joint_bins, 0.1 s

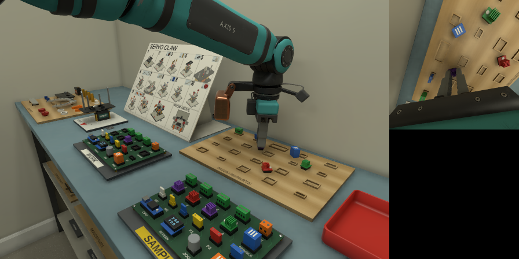R joints 16 20 88 0 72 -132, 812 -218 35, 0 0 -100, -90 -44 0, 12. Camera 216 -405 313, 77 52 -38, 56 -83 0

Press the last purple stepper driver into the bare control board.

128 128 128 128 128 128 0
